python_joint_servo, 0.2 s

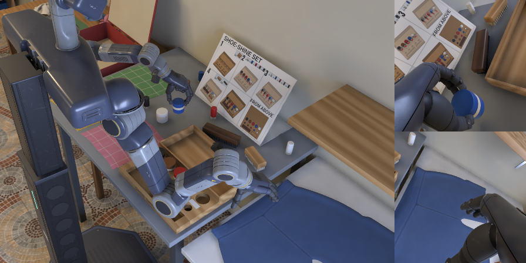R joints 66 37 1 105 33 -115 -35, 330 -521 223, 0 0 -100, 98 -17 0, 96, tips 15 -12 123, 21 106 124, 4 106 125, -13 107 122, -28 104 102. L joints 47 55 -87 109 42 -69 26, 462 73 133, 0 0 -100, -84 54 0, 41, tips 15 -17 124, 23 -73 126, 6 -73 125, -10 -42 56, -22 -42 51. Torso joints 664. Base. Camera -339 -1125 1290, 44 59 -67, 82 -57 4
right.servo_j([1.151, 0.646, 0.012, 1.832, 0.582, -2.015, -0.606])
right.gripper.move(0.096)
right.move_thumb(0.015, -0.012, 0.123)
right.move_index(0.021, 0.106, 0.124)
right.move_middle(0.004, 0.106, 0.125)
right.move_ring(-0.013, 0.107, 0.122)
right.move_little(-0.028, 0.104, 0.102)
left.servo_j([0.816, 0.960, -1.521, 1.910, 0.725, -1.213, 0.456])
left.gripper.move(0.041)
left.move_thumb(0.015, -0.017, 0.124)
left.move_index(0.023, -0.073, 0.126)
left.move_middle(0.006, -0.073, 0.125)
left.move_ring(-0.010, -0.042, 0.056)
left.move_little(-0.022, -0.042, 0.051)
torso.move(0.664)
base.move(0.000, 0.000, 0.000)

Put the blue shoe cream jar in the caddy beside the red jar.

right.servo_j([1.151, 0.645, 0.012, 1.832, 0.582, -2.014, -0.607])
left.servo_j([0.697, 0.945, -1.521, 1.926, 0.672, -1.249, 0.536])
left.gripper.move(0.026)
left.move_thumb(0.016, -0.033, 0.122)
left.move_index(0.023, -0.065, 0.124)
left.move_middle(0.007, -0.066, 0.123)
